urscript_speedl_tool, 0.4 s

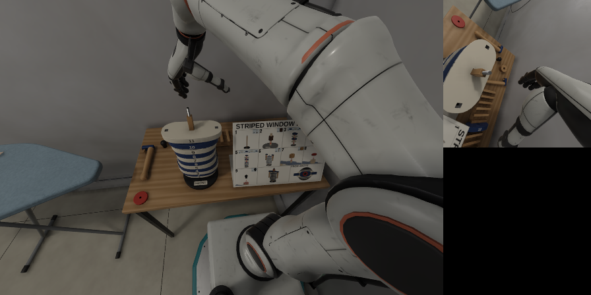R -66 275 496, 42 83 37, -89 29 36, 136, tips 21 -22 172, 30 155 174, 6 155 175, -18 156 169, -40 153 142. Base. Camera 647, 0 76 64, 100 0 0

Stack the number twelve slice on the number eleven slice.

speedl(in_tool([-0.101, -0.034, 0.277, 0.18, 0.48, 0.89]), a=5)
rq_move(0)
set_thumb([0.000, 0.000, 0.000])
set_index([0.000, 0.000, 0.000])
set_middle([0.000, 0.000, 0.000])
set_ring([0.000, 0.000, 0.000])
set_little([0.000, 0.000, 0.000])
set_base([0.000, 0.000, 0.000])
